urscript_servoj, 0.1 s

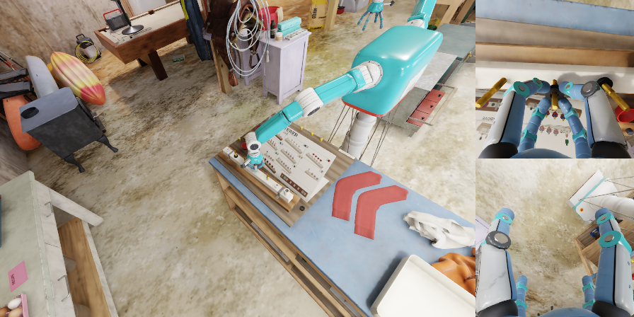R joints 71 97 -39 123 119 -105 -39, 309 -373 1257, 0 1 -100, 1 100 1, 126, tips 0 -73 123, 72 0 123, 0 72 123, -72 0 123. L joints 43 98 -103 54 -33 53 -6, 212 800 945, 2 -1 -100, 64 77 1, 20, tips 0 17 123, 18 0 122, 0 -16 123, -16 0 123. Torso joints 559. Base. Camera -291 1209 1849, 54 -33 -78, -65 -74 -14
servoj([1.2408, 1.7015, -0.6741, 2.1512, 2.0759, -1.8364, -0.6765]) # right
rq_move(0) # right
set_thumb([0.000, -0.073, 0.123]) # right
set_index([0.072, 0.000, 0.123]) # right
set_middle([0.000, 0.072, 0.123]) # right
set_ring([-0.072, 0.000, 0.123]) # right
servoj([0.7428, 1.7047, -1.8000, 0.9345, -0.5834, 0.9266, -0.1065]) # left
rq_move(214) # left
set_thumb([0.000, 0.017, 0.123]) # left
set_index([0.018, 0.000, 0.122]) # left
set_middle([0.000, -0.016, 0.123]) # left
set_ring([-0.016, 0.000, 0.123]) # left
set_torso([0.559])
set_base([0.000, 0.000, 0.0000])

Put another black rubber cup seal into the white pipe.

servoj([1.2421, 1.6995, -0.6743, 2.1512, 2.0757, -1.8376, -0.6745]) # right
servoj([0.7025, 1.6586, -1.7944, 0.8937, -0.5465, 0.9065, -0.1289]) # left
rq_move(245) # left
set_thumb([0.000, 0.014, 0.121]) # left
set_index([0.013, 0.001, 0.120]) # left
set_middle([0.001, -0.011, 0.120]) # left
set_ring([-0.011, 0.001, 0.121]) # left
set_base([0.000, 0.000, 0.0001])
